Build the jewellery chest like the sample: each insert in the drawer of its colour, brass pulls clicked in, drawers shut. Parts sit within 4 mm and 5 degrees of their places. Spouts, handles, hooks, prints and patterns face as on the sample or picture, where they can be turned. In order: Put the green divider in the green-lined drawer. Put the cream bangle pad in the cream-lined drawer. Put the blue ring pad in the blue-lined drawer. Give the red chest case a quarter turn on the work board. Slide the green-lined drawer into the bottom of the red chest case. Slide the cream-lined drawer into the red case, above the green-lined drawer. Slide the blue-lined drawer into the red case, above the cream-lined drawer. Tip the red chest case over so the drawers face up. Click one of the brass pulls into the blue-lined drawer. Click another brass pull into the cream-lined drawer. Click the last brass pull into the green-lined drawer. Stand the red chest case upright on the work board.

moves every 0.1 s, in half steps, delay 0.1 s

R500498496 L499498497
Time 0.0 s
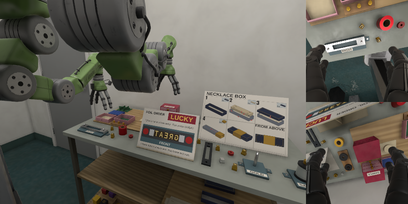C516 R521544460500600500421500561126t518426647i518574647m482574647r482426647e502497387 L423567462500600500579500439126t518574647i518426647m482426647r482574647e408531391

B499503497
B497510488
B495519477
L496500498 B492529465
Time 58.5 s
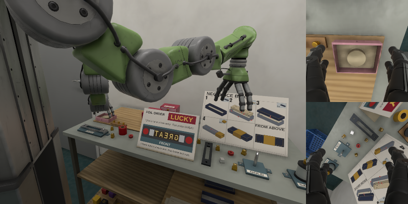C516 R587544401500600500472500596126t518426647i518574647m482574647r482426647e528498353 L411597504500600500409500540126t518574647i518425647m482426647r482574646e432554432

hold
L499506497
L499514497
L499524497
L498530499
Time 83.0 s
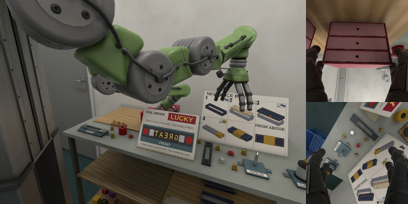C516 R587544401500600500472500596126t518426647i518574647m482574647r482426647e528497353 L506592490435571528460500408126t518582642i518418642m482418642r482582642e484532430

L489508499t500491505i500510504m500509504r500490504
L495500496500500500500t500488504i500513504m500513504r500487504
Lt500490503i500511503m500512503r500489503
Lt500501499i500502501m500502501r500499501
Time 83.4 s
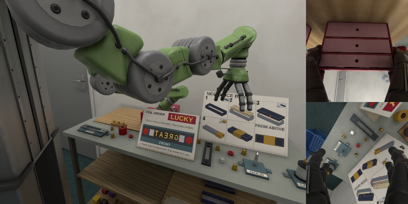C516 R587544401500600500472500596126t518426647i518574647m482574647r482426647e528497353 L505593491435571528460500408126t518573645i518426645m482427645r482574645e483533430

Lt500497501i500511504m500510504r500490504
Lt500490503i500521506m500520506r500479506
Lt500487504i500522506m500522506r500477506
hold
L497496496
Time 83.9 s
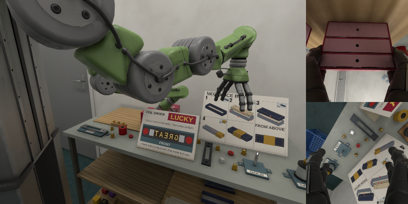C516 R587544401500600500472500596126t518426647i518574647m482574647r482426647e528497353 L505593491435571528460500408126t518572646i518429646m482429646r482571646e483533430

L496488498499500497500
L492472503495500491500e487500500
L487454509492500481500e473498501
L479448512488500470500
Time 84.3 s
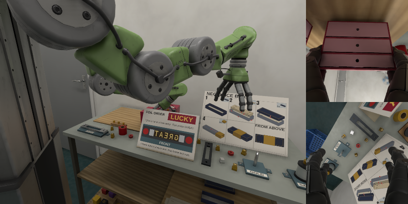C516 R587544402500600500472500596126t518426647i518574647m482574647r482426647e528497353 L504588492441576525460499408126t518572646i518429646m482429646r482571646e479533429

L473446516484500459500
L467456518480500453500
L465468517479498450500
L465482512477498449500
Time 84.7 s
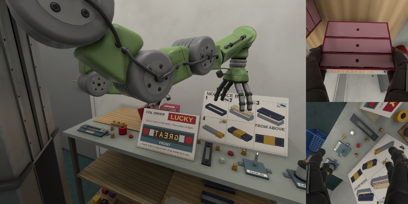C516 R587544401500600500472500596126t518426647i518574647m482574647r482426647e528497353 L498580495474596511460500408126t518572646i518429646m482429646r482571646e467532429

L467488509477500449500
L467492504477500449500
L465498499478500448500
L465504494478500448500
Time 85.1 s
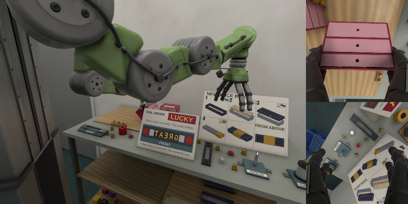C516 R587544401500600500472500596126t518426647i518574647m482574647r482426647e528497353 L492580496513599495460500408126t518572646i518429646m482429646r482571646e455531429

L465508490476500447500
L467512485476500449500
Re502498501 L467520480477500449500e465518503
L470528479478500452500
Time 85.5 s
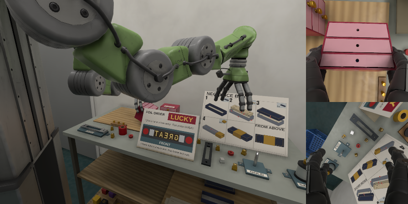C516 R587544401500600500472500596126t518426647i518574647m482574647r482426647e528497353 L487583493544588480460500409126t518572646i518429646m482429646r482571646e447533429

L474536479480500457500
L482536483487500467500
L486532487492500479500
L493522492496500489500
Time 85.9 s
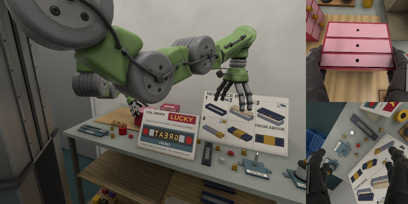C516 R587544401500600500472500596126t518426647i518574647m482574647r482426647e528497353 L483591490564572472459500409126t518572646i518429646m482429646r482571646e442537430

L496510494
L499502497
L499498497
hold
hold
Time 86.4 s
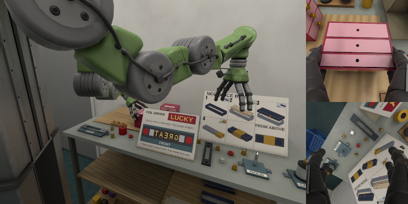C516 R587544401500600500472500596126t518426647i518574647m482574647r482426647e528497353 L483592490565570471459500409126t518572646i518429646m482429646r482571646e442538431

Lt500492503i500514504m500513504r500485504
Lt500497501i500505502m500504502r500495502
Lt500501500i500499500m500499500r500501500
Lt500501500
Lt500501501i500499501m500500501r500501501
L496496498t500501500m500500501r500501501
L491492500t500503498i500497499m500497499r500503499
L488486503t500509494i500492495m500491495r500508495
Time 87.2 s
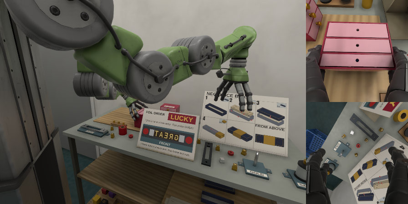C516 R587544401500600500472500596126t518426647i518574647m482574647r482426647e528497353 L483592490565570471460500409126t518577645i518424645m482424645r482577645e442538431

L481474508501500503500t500509494i500490494m500490494r500509494
L476466513503500508500t500505497i500493496m500493496r500506496
L480462519508500517500t500501500i500498499m500498499r500502499
L490462526511500527500t500499501
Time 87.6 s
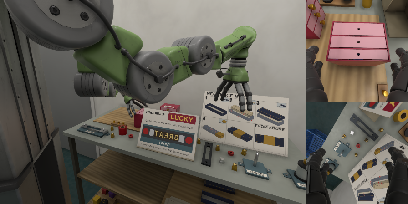C516 R587544401500600500472500596126t518426647i518574647m482574647r482426647e528497353 L478585494558577474460500408126t518585640i518416641m482415640r482585640e442534433

L504464533517500539500
L514466535522500548500
L520468538523500551500
L520470536523500551500
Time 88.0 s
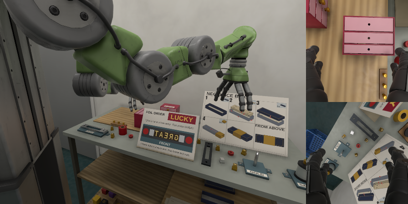C516 R587544401500600500472500596126t518426647i518574647m482574647r482426647e528497353 L480580501533593485460499408126t518584640i518416641m482416641r482584641e447530435

L518472533522500548500
L514476527519500540500
L509482518513500528500
L506488512509500518500
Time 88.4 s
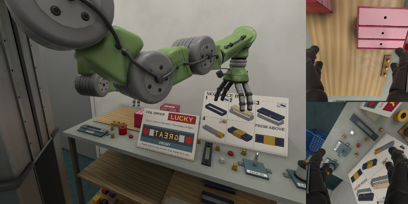C516 R587544401500600500472500596126t518426647i518574647m482574647r482426647e528497353 L483575509502600498460499408126t518584640i518416641m482416641r482584641e455528438

hold
hold
L497498496500500500500
hold
hold
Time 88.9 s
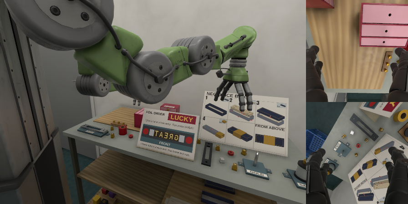C516 R587544401500600500472500596126t518426647i518574647m482574647r482426647e528497353 L483575509500600500460500408126t518584640i518416641m482416641r482584641e456528438

B497504508
B492510523
L496500500 B486517539
B482523552
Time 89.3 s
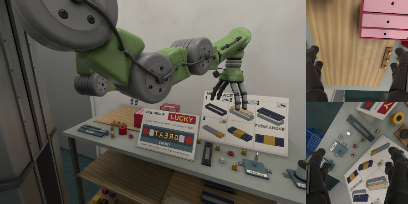C516 R581544412499600500466499594126t518426647i518574647m482574647r482426647e523497362 L470574513500600500466500406126t518584640i518416641m482416641r482584641e446528442

B478528563
B475530569
B474530571
B475529569
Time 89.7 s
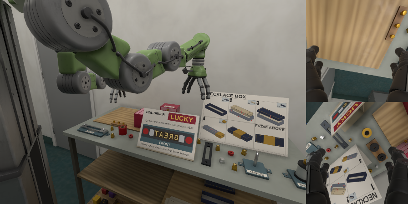C516 R545544454500600499446501584126t518426647i518574647m482574647r482426647e505497387 L415575527501600499488499401126t518584640i518416641m482416641r482584641e414528451

B478526562
B482522552
B487516538
B492509523
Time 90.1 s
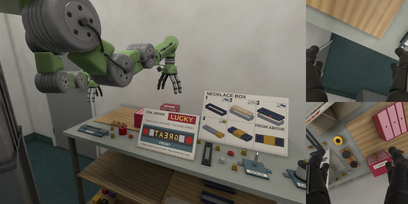C516 R521543472501600500435501576126t518426647i518574647m482574647r482426647e488497404 L383575528501600500501500400126t518584640i518416641m482416641r482584641e388528452

B497505510
B499507513
B497514526
B494523544
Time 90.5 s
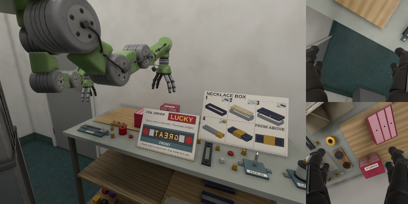C516 R513544481499600500430499572126t518426647i518574647m482574647r482426647e482497410 L370574528499600500507500400126t518584640i518416641m482416641r482584641e380528453

B491531557
B490537566
B489539570
B489538570
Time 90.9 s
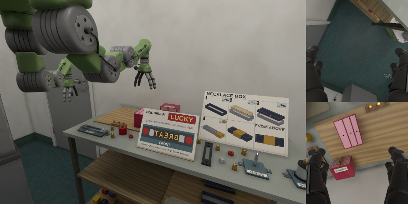C516 R469544509501600500418501557126t518426647i518574647m482574647r482426647e459497431 L321575527501600500527499404126t518584640i518416641m482416641r482584641e350528455

B489535566
B491530558
B493524546
B496516531
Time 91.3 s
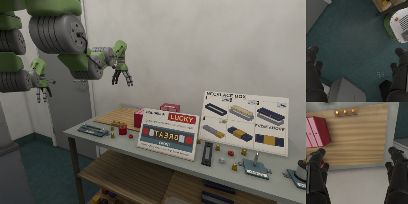C516 R435544523501600500410501543126t518426647i518574647m482574647r482426647e434497446 L286575517501600500542500409126t518584640i518416641m482416641r482584641e323528450

B498508515
hold
hold
hold
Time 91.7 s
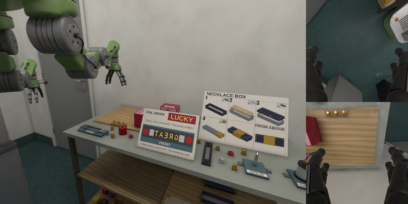C516 R433544525500600500409500542126t518426647i518574647m482574647r482426647e431497449 L283575516500600500543500410126t518584640i518416641m482416641r482584641e319528449

hold
hold
hold
hold
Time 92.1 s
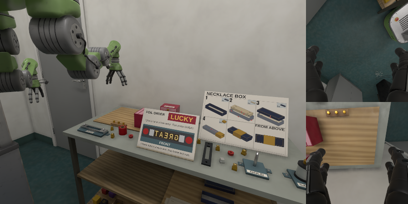C516 R432544524500600500409500541126t518426647i518574647m482574647r482426647e430497449 L283575516501600500543500410126t518584640i518416641m482416641r482584641e319528450

hold
hold
R505506489500496500500
R508516479500492500500
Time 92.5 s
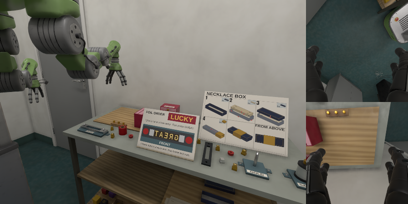C516 R433544524500600500409500541126t518426647i518574647m482574647r482426647e430498448 L283575516500600500543500410126t518584640i518416641m482416641r482584641e319528450

R512532466500486500500
R520546454500480500500t500503500i500497500m500497500r500503500
R525560443500474500500t500508500i500492500m500492500r500508500
R528568436500472500500t500512500i500488500m500488500r500512500
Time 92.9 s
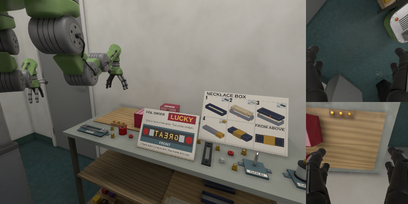C516 R436554516500600500404500527124t518430647i518570647m482570647r482430647e432508440 L283575516501600500543500410126t518584640i518416641m482416641r482584641e319528450

R529572434500470500500t500510500i500489500m500489500r500511500
R529570434500470500500t500508500i500489500m500489500r500511500
R526570435497470501500t500506500i500489500m500489500r500511500
R526572435498470499500t500505500i500489500m500489500r500511500
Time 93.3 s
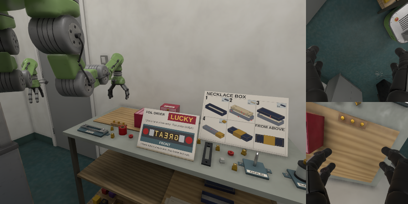C516 R442569502500600500400500505098t518442647i518556647m482556647r482444647e434521426 L283575516501600500543500410126t518584640i518416641m482416641r482584641e319528450

R528572436500470500500t500506500i500489500m500489500r500511500
R529572434500470500500t500507500i500489500m500489500r500511500
R529570434499470502500t500508500i500489500m500489500r500511500
R526570435497470501500t500508500i500489500m500489500r500511500e502532444
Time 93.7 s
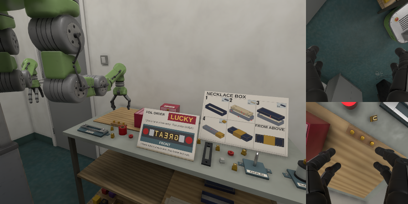C516 R448585488499600501402500482076t518450647i518542647m482542647r482458647e435532413 L283575516501600500543500410126t518584640i518416641m482416641r482584641e319528450

R526562441498472499500t500509500i500488500m500488500r500512500e502526450
R522554449500476500500t500509500i500488500m500488500r500512500e499524455
R515540463500484500500t500509500i500487500m500487500r500513500e499520469
R510524478500490500500t500511500i500488500m500488500r500512500e500510482
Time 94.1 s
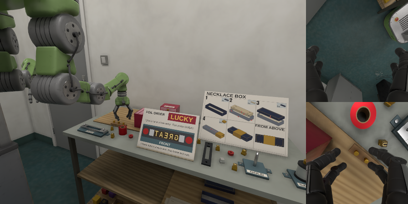C516 R453597478499600500406499465048t518463647i518526647m482526647r482474647e435537403 L283575516500600500543500410126t518584640i518416641m482416641r482584641e319528450

R505510489t500512500i500494500m500494500r500506500e499504493
Rt500513499i500495499m500495499r500505499e499500497
Rt500503499i500497499m500497499r500503499
Rt500508497i500485495m500485495r500515495
